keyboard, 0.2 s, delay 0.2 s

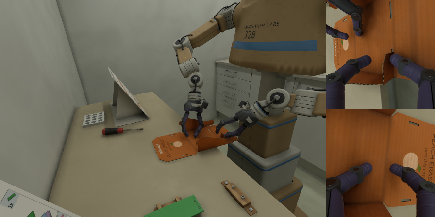R 85 402 622, -18 85 -49, -88 -37 -32, 25, tips 0 -20 145, 0 21 147. L 205 390 588, -70 67 26, 72 67 20, 27, tips 0 22 146, 0 -21 146. Base. Camera 1287, -4 40 92, 100 10 0

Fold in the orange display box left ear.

R> z17 L> a1 f1 w1
